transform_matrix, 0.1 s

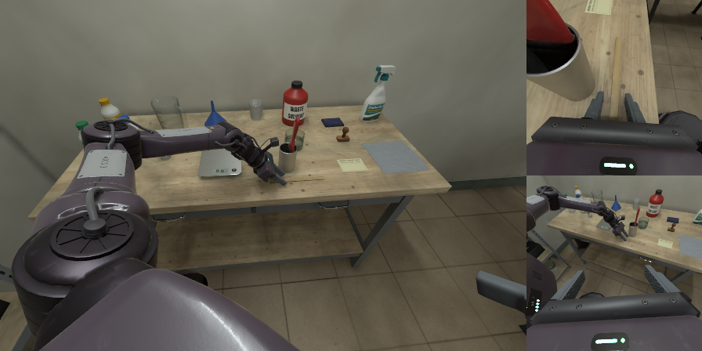R 347 -81 399, 25 76 -60, 95 -30 1, 110. L 593 357 17, 48 -48 -74, -71 -71 0, 38. Camera 117 53 595, 54 45 -71, 64 -77 0
right matrix: 0.178 0.953 0.247 0.347 0.573 -0.304 0.761 -0.081 0.800 0.006 -0.600 0.399; gripper: 0.110
left matrix: 0.523 -0.706 0.477 0.593 -0.521 -0.708 -0.477 0.357 0.674 0.001 -0.738 0.017; gripper: 0.038

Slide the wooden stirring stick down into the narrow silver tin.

right matrix: 0.177 0.953 0.248 0.347 0.573 -0.304 0.761 -0.081 0.800 0.007 -0.599 0.399
left matrix: 0.522 -0.706 0.478 0.593 -0.521 -0.708 -0.476 0.357 0.675 0.000 -0.738 0.017; gripper: 0.006
